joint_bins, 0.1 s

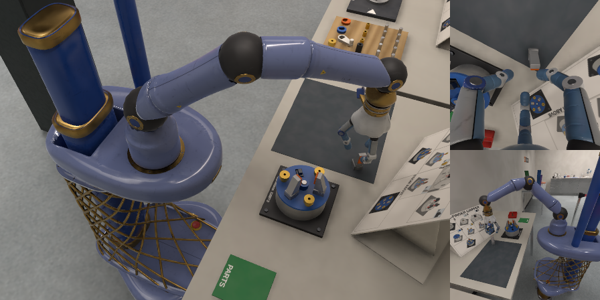R joints 1 43 34 76 -25 69 35, 575 186 961, 0 -1 -100, 100 1 0, 44, tips 0 -30 146, 26 15 147, -26 15 146. Torso joints 510. Base. Camera 550 -569 1817, -27 56 -78, 91 42 -2

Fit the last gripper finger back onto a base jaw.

123 136 127 120 126 131 130 80 128 128 128 128 128 128 128 128 128 130 128 128 128
